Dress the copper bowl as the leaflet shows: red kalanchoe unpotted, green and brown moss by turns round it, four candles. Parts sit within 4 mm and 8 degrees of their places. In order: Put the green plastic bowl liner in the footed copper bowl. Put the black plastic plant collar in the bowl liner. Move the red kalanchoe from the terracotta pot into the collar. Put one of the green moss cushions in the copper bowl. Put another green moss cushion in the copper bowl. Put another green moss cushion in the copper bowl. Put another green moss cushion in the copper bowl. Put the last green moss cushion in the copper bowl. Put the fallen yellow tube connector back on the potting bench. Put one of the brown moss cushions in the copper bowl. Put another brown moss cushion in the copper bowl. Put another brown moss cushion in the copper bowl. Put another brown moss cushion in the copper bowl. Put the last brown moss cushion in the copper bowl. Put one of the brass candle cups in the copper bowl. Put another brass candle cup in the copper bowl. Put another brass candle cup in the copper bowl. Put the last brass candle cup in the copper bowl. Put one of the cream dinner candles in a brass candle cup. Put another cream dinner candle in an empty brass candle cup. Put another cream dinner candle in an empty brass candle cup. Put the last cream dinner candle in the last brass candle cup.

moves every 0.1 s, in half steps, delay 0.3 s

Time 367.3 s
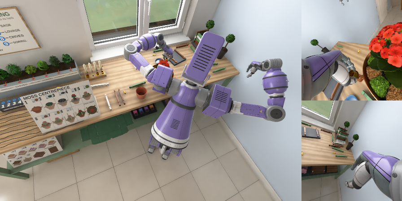C557 R701698441500600501524499597022t515521624i515573625m506543574r490540566e699686352 L562743514500600500401500511017t514471624i524439625m507437625r490457555e485693471

L501514502
L501508502
hold
hold
hold
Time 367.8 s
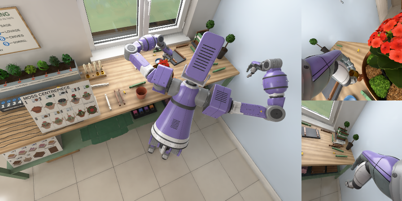C557 R701698441500600501524499597022t515521624i515573625m506543574r490540566e699686352 L563747515500600500401500510017t515470624i524438625m507437625r490457555e485694471

L499498498
L500498496
hold
hold
L500504500
L500508500
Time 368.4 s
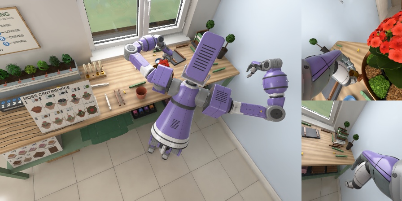C557 R701698441500600501524499597022t515521624i515573625m506543574r490540566e699686352 L563747514500600500401500510017t515470624i524438625m507437625r490457555e485694471

L500510500
L500510500
L500512500
L500512500
L500512500
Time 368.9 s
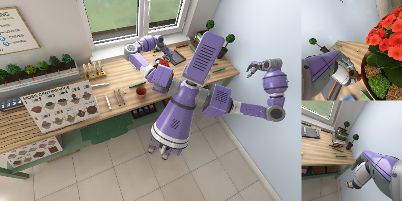C557 R701698441500600501524499597022t515521624i515573625m506543574r490540566e699686352 L563749514500600500401500510017t515470624i524438625m507437625r490457555e485694471

L500512500
L500512500
L500508500
hold
L500500500
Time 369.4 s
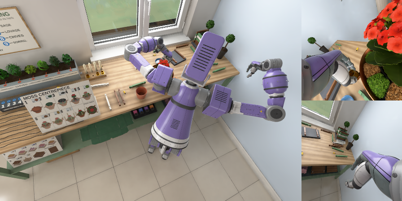C557 R701698441500600501524499597022t515521624i515573625m506543574r490540566e699686352 L563752514500600500401500510017t515470624i524438625m507437625r490457555e485695471

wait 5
Lt501495499i500503499m500502499
Lt499500500i500501500m500501500
Lt500501500i500499500m500499500
Lt500501500i500498500m500498500
Lt500502500i500497500m500497500
Lt500503500i500497500m500497500
Lt500508500i500491500m500492500r500502504
Lt500508500i500491500m500491500r500503506
Lm500493500r500503507
Lr500501506
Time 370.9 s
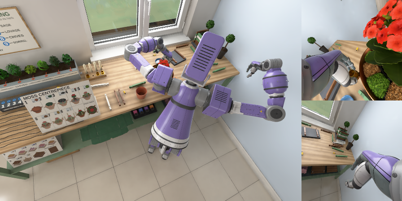C557 R701698441500600501524499597022t515521624i515573625m506543574r490540566e699686352 L563752514500600500401500510024t515473624i524435626m507434625r490457555e485695471

Lr500500505
hold
hold
hold
hold
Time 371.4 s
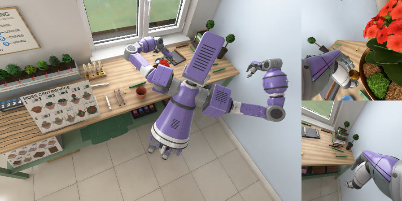C557 R701698441500600501524499597022t515521624i515573625m506543574r490540566e699686352 L563752514500600500401500510040t515481624i524426626m507425625r490460564e485695471

hold
L499490498
L499470498
L500458500
L500460500
L500474500
hold
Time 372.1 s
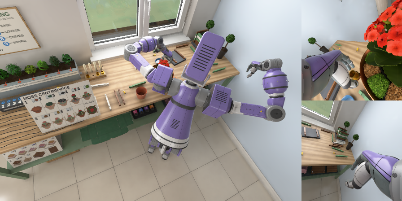C557 R701698441500600501524499597022t515521624i515573625m506543574r490540566e699686352 L563749514500600500401500510040t515481624i524426626m507425625r490460566e485695471

hold
L500500500
hold
L491498505500494500500
L473494513500482500500
L455490518500472500500
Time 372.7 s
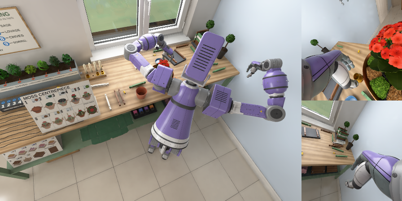C557 R701698441500600501524499597022t515521624i515573625m506543574r490540566e699686352 L563744514500600500401500510040t515481624i524426626m507425625r490460566e485693471

L445488521500466500500
L444486522500462500500
L440486524500460500500
L442490518500462500500
L440494510501462502500
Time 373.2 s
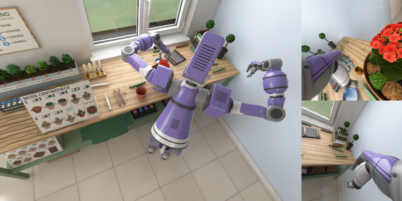C557 R701698441500600501524499597022t515521624i515573625m506543574r490540566e699686352 L554742517500600500400500492040t515481624i524426626m507425625r490460566e479694466

L436500501501464502500
L432506492500462500500
L431508483500462500500
L430510481500462500500
L432510480500462500500
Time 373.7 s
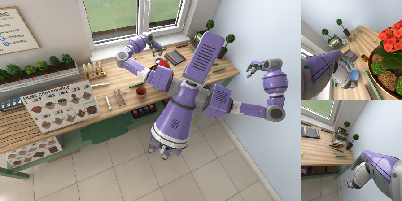C557 R701698441500600501524499597022t515521624i515573625m506543574r490540566e699686352 L538739521500600500410500457040t515481624i524426626m507425625r490460566e471699455

L430512481500462500500e479530441
L429512480501462502500e484526442
L432510480499462503500
L432510480500462500500
L429512480500462500500
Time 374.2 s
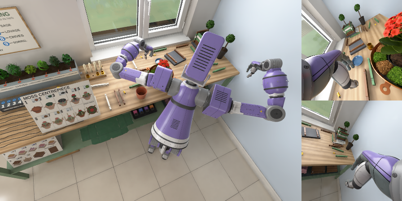C557 R701698441500600501524499597022t515521624i515573625m506543574r490540566e699686352 L519742516501600500432501427040t515481624i524426626m507425625r490460566e463709438

L430512481498462501500
L433510482498464501500
L432510480500462500500
L432510480500462500500
L429512480500462500500
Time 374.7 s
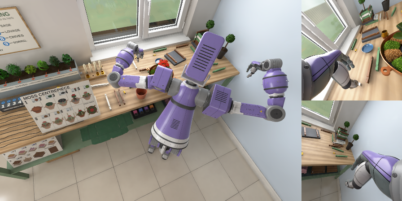C557 R701698441500600501524499597022t515521624i515573625m506543574r490540566e699686352 L500745511500600500462500407040t515481624i524426626m507425625r490460566e461717423

L429512480499462503500
L429512480499462503500e502504467
L430510481500462500500
L430510481500462500500
L429512480500462500500
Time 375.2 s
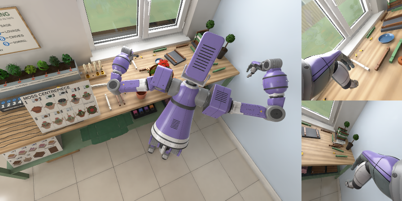C557 R701698441500600501524499597022t515521624i515573625m506543574r490540566e699686352 L480748505500600500498500400040t515481624i524426626m507425625r490460566e462722412

L430512481500462500500
L433510482501462502500
L432510480499462503500
L429510480498462501500
L429512480500462500500
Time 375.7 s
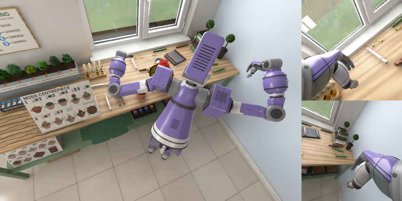C557 R701698441500600501524499597022t515521624i515573625m506543574r490540566e699686352 L461751500501600500533500406040t515481624i524426626m507425625r490460566e463724404

L429512480500462500500e500496496
L430512481500462500500e499496498
L433510482501462502500e498494501
L432510480499462503500e498498505
L431510479498462501500e499500510
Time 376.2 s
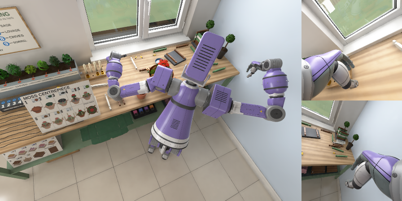C557 R701698441500600501524499597022t515521624i515573625m506543574r490540566e699686352 L442754494501600500565500424040t515481624i524426626m507425625r490460566e463725402

L430512481500462500500e498498513
L430512481501462502500
L430510481499462503500
L432510480498462501500
L432510480500462500500
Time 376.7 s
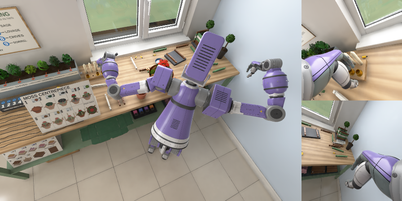C557 R701698441500600501524499597022t515521624i515573625m506543574r490540566e699686352 L423757489501600500587500451040t515481624i524426626m507425625r490460566e463724404

L429512480501462502500
L430512481499462503500
L430510481499460503500
L438508484501466502500
L449508487500474500500
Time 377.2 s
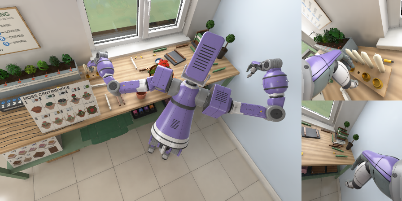C557 R701698441500600501524499597022t515521624i515573625m506543574r490540566e699686352 L404760483501600500599499485040t515481624i524426626m507425625r490460566e462722411

L467504493500482500500
L485502497
L497500499499498503500
hold
hold
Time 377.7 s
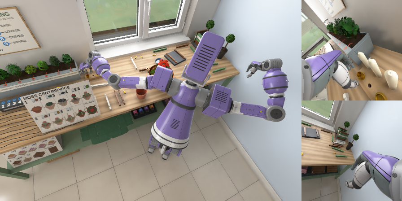C557 R701698441500600501524499597022t515521624i515573625m506543574r490540566e699686352 L389762479501600500599499514040t515481624i524426626m507425625r490460566e461718423

L496528509
L493554516
L493560513e504502520
L498548505
L500526500
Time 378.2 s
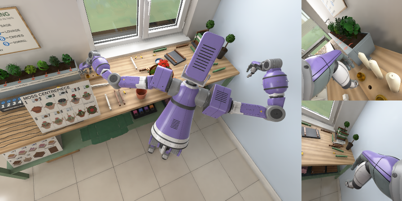C557 R701698441500600501524499597022t515521624i515573625m506543574r490540566e699686352 L389765479500600500599500515040t515481624i524426626m507425625r490460566e462719424

L500508500
hold
L500500500
Lt500496500i500503500m500503500
Lt500494500i500506500m500505500
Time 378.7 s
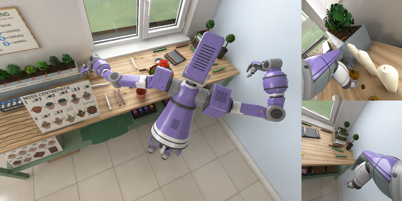C557 R701698441500600501524499597022t515521624i515573625m506543574r490540566e699686352 L388775481500600500599500515040t515481624i524426626m507425625r490460566e462720428

Lm500505500
Lt500495500i500506500m500505500
Lt500496500i500506500m500505500
Lt500496500i500506500m500505500
Lt500495500i500506500m500505500
Lt500495500i500506500m500505500
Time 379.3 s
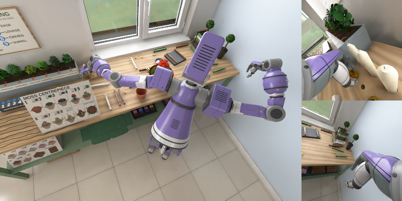C557 R701698441500600501524499597022t515521624i515573625m506543574r490540566e699686352 L388775481500600500599500515029t515475624i524432626m507431625r490460566e462720427

Lt500500499i500501500m500505500
Lt500497499i499503499m500501499
Lt501492498i499504498m499503498r500500499
Lt501488497i499506498m499504498r500500497
Lt501491498i499505499m500503499
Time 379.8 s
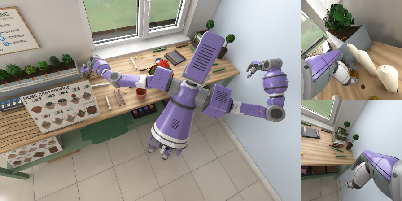C557 R701698441500600501524499597022t515521624i515573625m506543574r490540566e699686352 L388775481500600500599500515019t515472625i525438626m507437626r490460566e462720427

Lt501491498m500503499r500500497
Lr500500497
Li499506498m500504498
Lr500500497
L500496500t501491498r500499497
